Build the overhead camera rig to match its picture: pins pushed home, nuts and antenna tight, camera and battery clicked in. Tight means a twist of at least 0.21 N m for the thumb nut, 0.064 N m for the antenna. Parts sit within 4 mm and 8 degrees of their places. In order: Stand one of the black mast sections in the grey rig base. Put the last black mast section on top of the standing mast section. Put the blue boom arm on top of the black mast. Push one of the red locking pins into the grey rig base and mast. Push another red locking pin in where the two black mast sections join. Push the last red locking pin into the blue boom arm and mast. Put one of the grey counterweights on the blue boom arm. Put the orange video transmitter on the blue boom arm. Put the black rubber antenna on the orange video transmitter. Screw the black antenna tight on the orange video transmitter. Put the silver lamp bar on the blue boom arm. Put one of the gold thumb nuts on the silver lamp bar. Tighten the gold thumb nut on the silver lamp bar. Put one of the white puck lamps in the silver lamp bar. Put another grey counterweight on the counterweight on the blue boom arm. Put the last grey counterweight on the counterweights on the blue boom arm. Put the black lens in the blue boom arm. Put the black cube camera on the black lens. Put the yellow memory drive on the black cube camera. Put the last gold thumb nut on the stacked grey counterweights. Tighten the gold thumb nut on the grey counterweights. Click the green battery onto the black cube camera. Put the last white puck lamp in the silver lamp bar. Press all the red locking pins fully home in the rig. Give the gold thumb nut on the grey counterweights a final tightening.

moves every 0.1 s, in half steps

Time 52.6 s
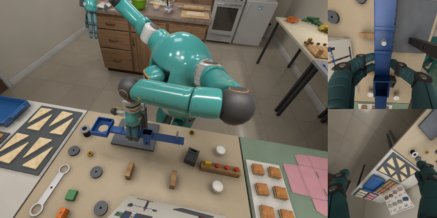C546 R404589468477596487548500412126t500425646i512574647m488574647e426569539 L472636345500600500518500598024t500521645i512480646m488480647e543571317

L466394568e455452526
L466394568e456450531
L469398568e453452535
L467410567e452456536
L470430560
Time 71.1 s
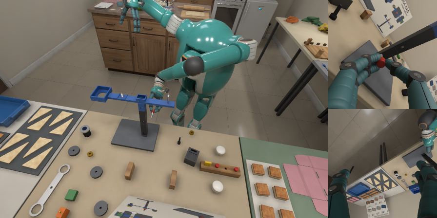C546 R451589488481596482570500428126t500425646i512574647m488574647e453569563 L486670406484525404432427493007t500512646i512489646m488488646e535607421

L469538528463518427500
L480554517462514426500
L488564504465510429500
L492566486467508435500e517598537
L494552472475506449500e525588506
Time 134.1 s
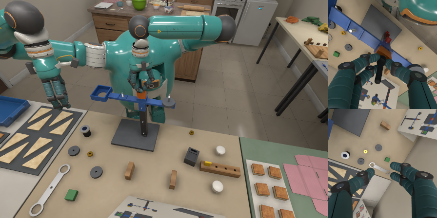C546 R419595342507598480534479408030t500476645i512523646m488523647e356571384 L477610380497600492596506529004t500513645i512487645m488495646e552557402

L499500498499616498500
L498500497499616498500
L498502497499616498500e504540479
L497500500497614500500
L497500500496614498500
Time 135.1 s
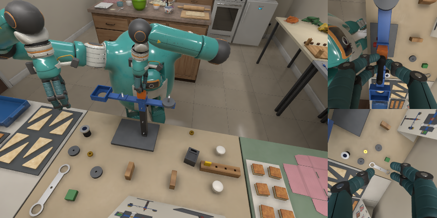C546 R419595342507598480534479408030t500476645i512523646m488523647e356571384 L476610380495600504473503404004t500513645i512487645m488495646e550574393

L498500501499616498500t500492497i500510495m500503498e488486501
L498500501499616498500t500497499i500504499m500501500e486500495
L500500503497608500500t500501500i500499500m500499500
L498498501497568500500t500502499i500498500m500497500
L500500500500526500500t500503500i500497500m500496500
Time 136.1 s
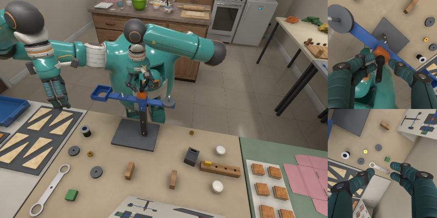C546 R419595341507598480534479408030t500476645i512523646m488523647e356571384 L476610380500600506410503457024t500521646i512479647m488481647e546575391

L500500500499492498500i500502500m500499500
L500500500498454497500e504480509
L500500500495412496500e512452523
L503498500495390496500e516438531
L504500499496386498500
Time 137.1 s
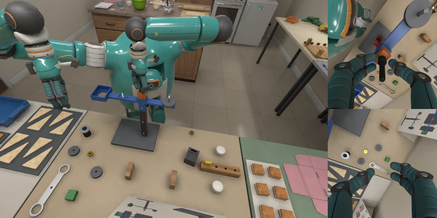C546 R419595342507598481534479408030t500476645i512523646m488523647e356571384 L477610380500600499555499417023t500521646i512480646m488480647e549557401

L501500502501386502500e497464522
L501500502501386502500
L501498502500388500500e492462526
L500498503500386500500
L500500503500386500500e487462530
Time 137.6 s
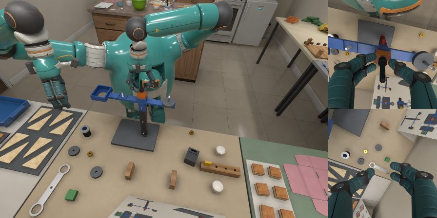C546 R419595342507598480534479408030t500476645i512523646m488523647e356571384 L477610381500600500600500507023t500521646i512480646m488481647e547548407

L501502502500386500500
L500500500500388500500e484462532
L500502500500388500500
L498500501500386500500e477464532
L500498503500386500500
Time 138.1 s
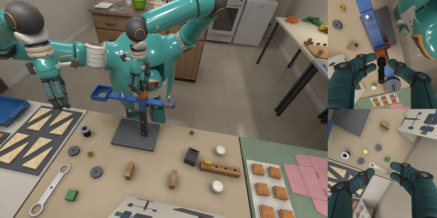C546 R419595341507598481534479408030t500476645i512523646m488523647e356571384 L477610381500600500543500590023t500521646i512480646m488480647e542538415

L498500501500386500500e481476524
L498500501500386500500e490490510
L499500498500386500500e497498502
L499500498500386500500e500502497
L499498498499386498500e500500500
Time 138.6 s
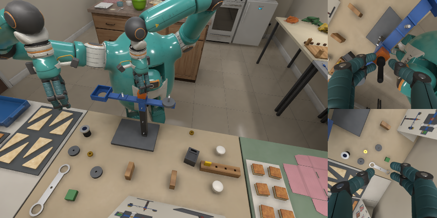C546 R419595341507598480534479408030t500476645i512523646m488523647e356571384 L476610381500600500443500582023t500521646i512480646m488480647e539535418

L500502500500386500500e502504496
L499500498500386500500t500495500i500504500m500504500e497498502
L499500498500386500500t500494500i500505500m500505500
L500500500499396498500t500494500m500505500
L500500500499434498500t500494500i500505500m500505500
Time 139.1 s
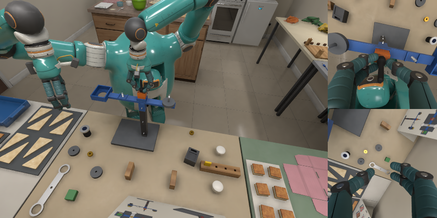C546 R419595342507598481534479408030t500476645i512523646m488523647e356571384 L476610380500600499400500497013t500515646i512485647m488485647e536533421

L500500500500476500500t500494500i500505500m500505500
Lt500500499i500500499m500505500
L500500500500500500500i500500499m500505500
L500500500t500494498i500504499m500502499
Lt500488496i500508498m500504498
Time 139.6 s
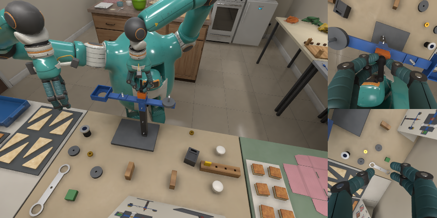C546 R419595341507598481534479408030t500476645i512523646m488523647e356571384 L476610380500600499400500492009t500513646i512485647m488489647e536532421

L500500500500508500500t500490497i500507498m500502498
L501500502500550500500t500491497i500508497m500504498e529526468
L503500500500594500500t500490497i500510497m500505498
L503500498501616502500t500490496m500506498
L502498499500620500500t500488495i500512496m500506498e527534470
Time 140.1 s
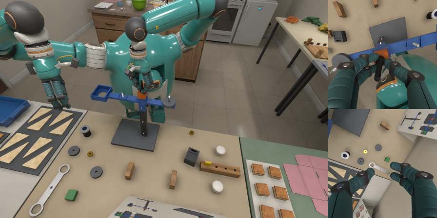C546 R419595341507598480534479408030t500476645i512523646m488523647e356572383 L477610380500600500418500558006t500511646i512485647m488490646e542539414

L502500499500620500500t500488494i500514495m500507497
L502500499500618500500t500487493m500508496
L503502498500620500500t500487494e519540468
L502500496500620500500i500515494
L500500497500620500500
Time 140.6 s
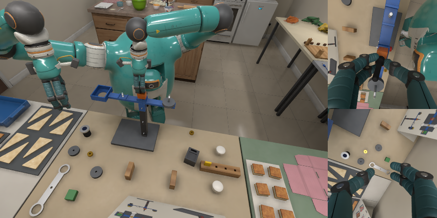C546 R419595341507598481534479408030t500476645i512523646m488523647e356571384 L477610380500600499515501599005t500510645i512485647m488491646e548549406

L499500498500620500500e508538474
L500500497500616500500
L500498497499614498500e501524484
L498500497499616498500e499522486
L496500498500618500500
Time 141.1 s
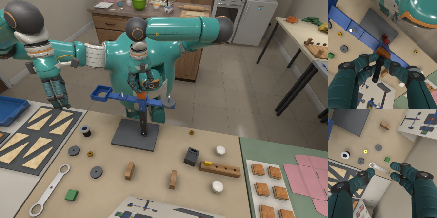C546 R419595342507598480534479408030t500476645i512523646m488523647e356571384 L477610379500600499595500532005t500510645i512486647m488491646e549558400

L499502498502620499500e499536478
L498500497499620498500
L496498498499620498500
L496500501500620500500e495532484
L497500500500618500500
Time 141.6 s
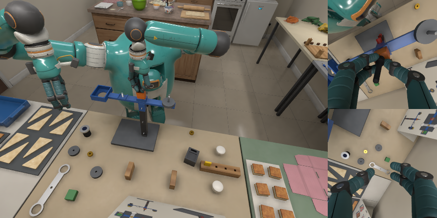C546 R419595342507598480534479408030t500476645i512523646m488523647e356571384 L476610379500600500571500429005t500510645i512486647m488491646e548568395

L498500501499620498500
L498500501499620498500e496520491
L497500502500620500500e500502500
L497500502500618500500e501496502
L500500503500620500500t500490496i500512496m500505498e500500500
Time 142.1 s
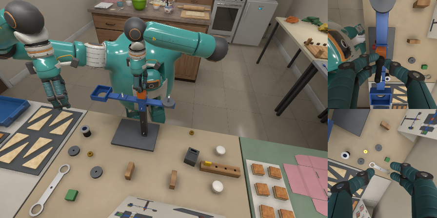C546 R419595342507598480534479408030t500476645i512523646m488523647e356571384 L476610380500600500468500405005t500510645i512486647m488491645e547571393

L500500503500620500500t500496498i500505498m500502499
L500498503498614501500t500501500i500499500m500499500e497520492
L500500500499574498500t500502500i500498500m500498500
L500500500499530498500t500503500i500497500m500497500
L500500500500506500500t500504500i500497500m500495500
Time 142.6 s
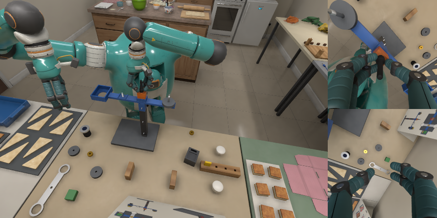C546 R419595342507598480534479408030t500476645i512523646m488523647e356571384 L476610380500600499416500446011t500514646i512482647m488488646e547575392

Lt500508500i500495500m500491501
Li500496500
Lt500504500i500500499
L500502500500494500500
L501502502500456500500e509464516
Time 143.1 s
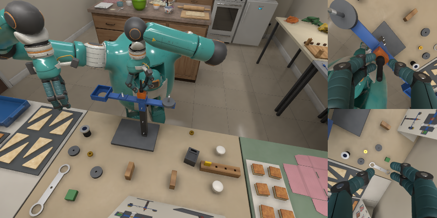C546 R419595341507598481534479408030t500476645i512523646m488523647e356571384 L476610380500600500419500441023t500520646i512480646m488481646e547575392

L501502502500410500500i500501500
L503498500500386500500e508454521
L502500499501382502500
L502500499501382502500e506464518
L503500500501382502500
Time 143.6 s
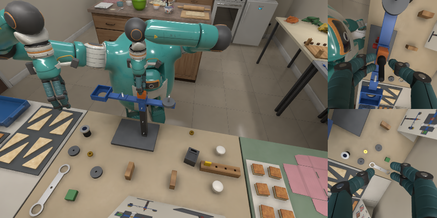C546 R419595341507598481534479408030t500476645i512523646m488523647e356571384 L476610380500600500511500401023t500520646i512481646m488480647e549563397

L504500502500384500500e501464522
L501500502500384500500
L501500502500386500500
L501502502501384502500
L500500500500382500500
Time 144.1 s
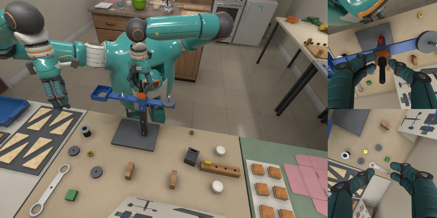C546 R419595341507598481534479408030t500476645i512523646m488523647e356571384 L477610380500600500593500463023t500520646i512481646m488480647e549555402

L501500502500380500500e490464523
L501500502500380500500
L500500503500380500500e487460530
L498500501500380500500
L498498501500382500500e481460532
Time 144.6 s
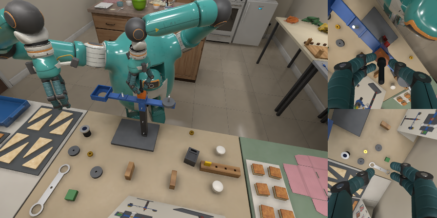C546 R419595342507598480534479408030t500476645i512523646m488523647e356571384 L477610381500600500574500567023t500520646i512481646m488480647e546545409

L500500500500382500500
L500500500500382500500e478462534
L498500501500382500500
L498500501500382500500e467460539
L500502500500382500500
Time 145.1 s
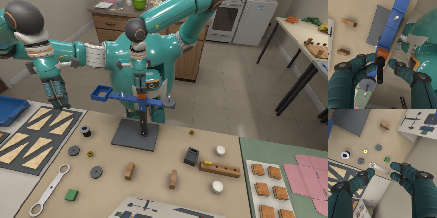C546 R419595341507598481534479408030t500476645i512523646m488523647e356571384 L476610381500600500474500597023t500520646i512481646m488480647e539535418

L499500498500384500500e486486515
L499498498499386498500e500500500
L500500500499388498500t500499500m500501500e500502497
L500500500500388500500t500495500i500505500m500505500e497498502
L499500498500388500500e495494506
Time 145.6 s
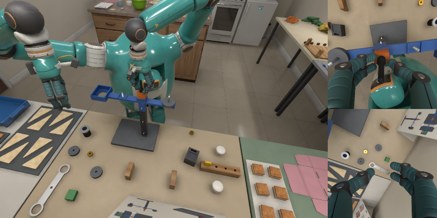C546 R419595341507598480534479408030t500476645i512523646m488523647e356571384 L476610380500600500403500525018t500518646i512483646m488483647e537533420

L499500498500412500500t500495500m500505500
L500500500500456500500t500495500i500505500m500505500
Lt500495500i500505500m500505500
Lt500499500i500499500m500505500
L500500500i500499500m500505500
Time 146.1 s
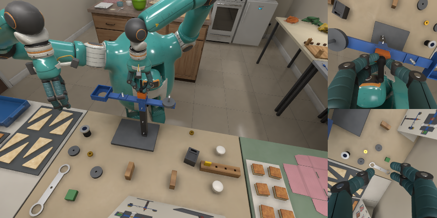C546 R419595341507598481534479408030t500476645i512523646m488523647e356571384 L476610380500600500400500495010t500514646i512485647m488489647e536532422

Lt500500499m500506500
Lm500506500
Lt500496499i500503499m500502499
Lt500490497i500507498m500505497
Lt500486494i500510496m500508495
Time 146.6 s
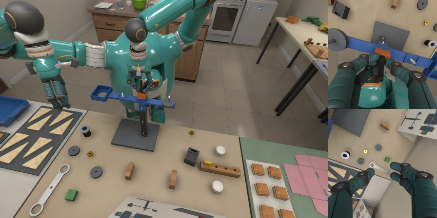C546 R419595341507598480534479408030t500476645i512523646m488523647e356571384 L476610380500600500400500496006t500512645i512485647m488494646e535532422

Li500510496
Lt500491496m500505498
Li500511496m500503499
L500500500500522500500e517514482
L501500502500568500500m500502499
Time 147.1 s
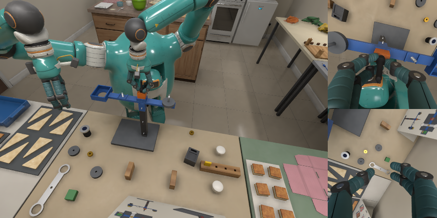C546 R419595342507598481534479408030t500476645i512523646m488523647e356571384 L476610381500600500400500508004t500511645i512485647m488496645e537533420

L503500500500604500500
L504498499498618501500t500491496
L504500499500618500500t500490496i500513495m500503499
L504500499500618500500t500488495i500514494m500504498e526538468
L502500499500618500500i500515494m500505498
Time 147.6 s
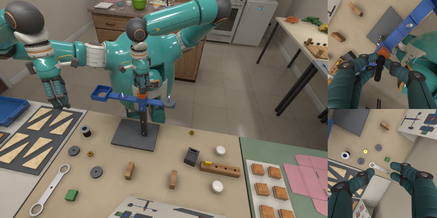C546 R419595342507598480534479408030t500476645i512523646m488523647e356571384 L477610381500600499461501592003t500511645i512485647m488496645e545543410

L503500498500618500500
L503500498500618500500e514538472
L502500496500620500500
L500500497500620500500m500503499
L501500494500618500500e505538476
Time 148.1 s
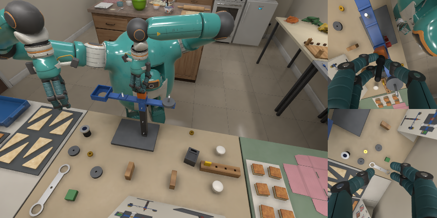C546 R419595342507598480534479408030t500476645i512523646m488523647e356571384 L478610380500600500564500577003t500511645i512485647m488497645e550555402

L501500494500616500500e501524484
L498500497500616500500
L498502497500616500500e497530480
L498498497499616498500i500516494m500502500
L496498498499616498500
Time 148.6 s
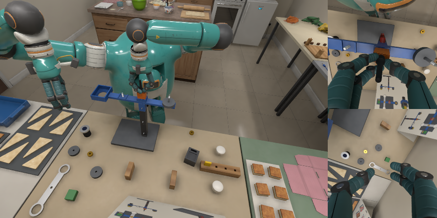C546 R419595341507598480534479408030t500476645i512523646m488523647e356571384 L477610379500600500598500479003t500511645i512485647m488497645e550562398

L496500498500618500500e494534482
L496500498500620500500
L497500500499620498500
L496502501499618498500e492522489
L496500501500618500500e495508496
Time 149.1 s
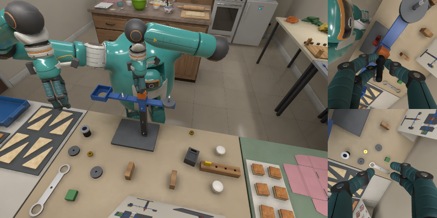C546 R419595341507598480534479408030t500476645i512523646m488523647e356571384 L476611379500600500526500403003t500511645i512485647m488497646e548571393

L497500502500618500500e498496501
L498500504498620501500e500500500
L498500504498620501500t500492497i500510497m500501500e501496502
L500498503499618498500t500499500i500502500m500501500
L500500503499600498500t500501500i500499500m500499500e497514492
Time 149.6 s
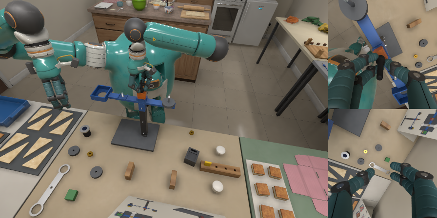C546 R419595342507598480534479408030t500476645i512523646m488523647e356571384 L476610380501600500427500432004t500512646i512484647m488497646e547571393

L498502501500556500500t500502500i500498500m500497500
L500500500t500503499i500497499m500495500
Lt500506499i500495499m500489500
Lt500507500i500494499m500484501
L500500500500500500500i500497500m500488501
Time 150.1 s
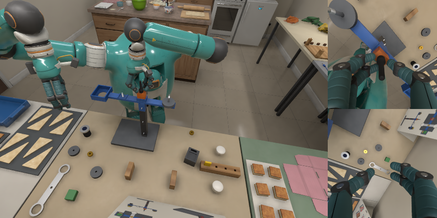C546 R419595342507598480534479408030t500476645i512523646m488523647e356571384 L476611380500600500417500444020t500519645i512478646m488485646e547573392

Li500501500
Li500503500
L501500502500482500500
L501500502500440500500
L503500500500404500500e508474514
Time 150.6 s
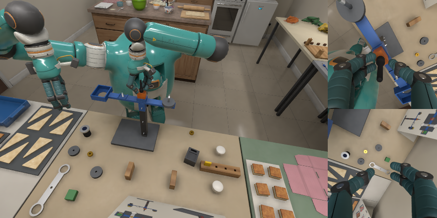C546 R419595341507598481534479408030t500476645i512523646m488523647e356571384 L476611380500600500437500423023t500520645i512480646m488481646e548572393

L503500500500390500500
L503498500500386500500e506466518
L503502500501386502500
L501500502501388502500e506464518
L503500500500388500500
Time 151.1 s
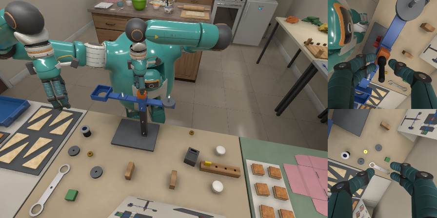C546 R419595341507598481534479408030t500476645i512523646m488523647e356571384 L477611380500600500535500406023t500520645i512480646m488481646e549563397

L501498502500386500500
L501498502500386500500e500464523
L500500500500388500500
L500500500500388500500e496462525
L501502502501386502500
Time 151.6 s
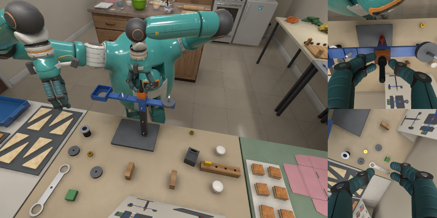C546 R419595341507598481534479408030t500476645i512523646m488523647e356571384 L477610380500600499599500484023t500520645i512480646m488481646e548553403

L501500502500386500500e492462526
L501500502500386500500
L500500503500388500500e487462530
L500500503500388500500
L498500501500388500500e480464530
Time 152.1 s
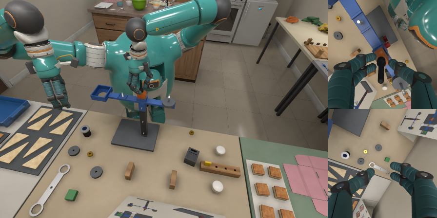C546 R419595342507598480534479408030t500476645i512523646m488523647e356571384 L477610381500600499562500578023t500520645i512480646m488481646e545543410

L498502501500386500500
L498500501500388500500e473462535
L500500500500388500500
L499498498500386500500e488484517
L497498500500386500500e495496504
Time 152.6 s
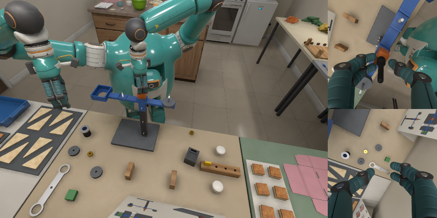C546 R419595342507598480534479408030t500476645i512523646m488523647e356571384 L476610381500600500463500593023t500520645i512480646m488481646e540536417

L499500498500388500500e502504496
L500502497500388500500t500495500i500505500m500505500e500502497
L499498498499386498500e500498503
L500500500500404500500
L498500501500446500500t500495500i500505500m500505500
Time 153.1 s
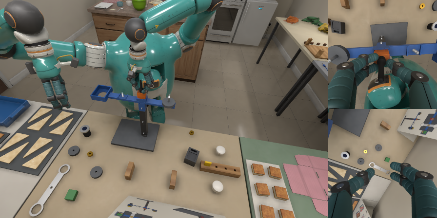C546 R419595342507598480534479408030t500476645i512523646m488523647e356571384 L476610380500600500403500525014t500516645i512485646m488485646e539535418

Lt500495500i500505500m500505500
Lm500505500
Lt500501500i500499500m500505500
Lt500495498i500504499m500503499
Lt500490496i500508497m500506497
L500500500500518500500t500489495e510510490
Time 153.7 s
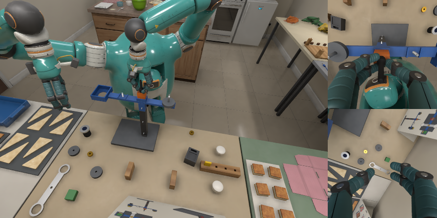C546 R419595342507598481534479408030t500476645i512523646m488523647e356571384 L476611381500600500402500522008t500513646i512487647m488489647e538535418

L500500500500562500500t500489496i500508497m500507497e529532468
L503500500498598501500
L503498500498612501500t500490496i500509497
L501498502500614500500t500489495i500510496m500509496e521534472
L500500500500614500500t500487494i500511495m500510496
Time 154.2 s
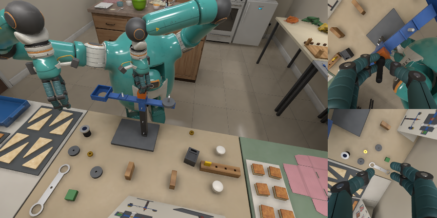C546 R419595341507598480534479408030t500476645i512523646m488523647e356571384 L477610381500600499451501587006t500512645i512487647m488489646e546544410

L502500499500614500500i500512495
L502500499500614500500e512536473
L502500499500614500500
L502500499500614500500
L500500497500614500500e506536478
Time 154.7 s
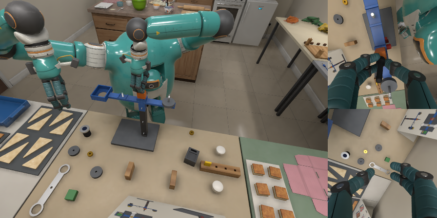C546 R419595342507598480534479408030t500476645i512523646m488523647e356571384 L477610381500600500552501585006t500511645i512488646m488490646e549555402

L500500497499614498500e502522486
L500500497499616498500
L500502497500614500500e501532482
L499498498500614500500t500488495i500511496m500509497
L499498498499616498500t500491497i500508497m500506498
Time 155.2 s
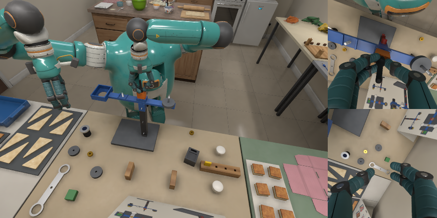C546 R419595342507598480534479408030t500476645i512523646m488523647e356571384 L477610380500600499600500496006t500511645i512488647m488490646e550562398

L498502497500614500500t500490496i500509497e496534481
L498500497500614500500t500489495i500511496m500507497
L497500500499616498500i500513495m500504498
L497500500499616498500t500491496m500500499e495512494
L497500500499614498500m500498501e498490504
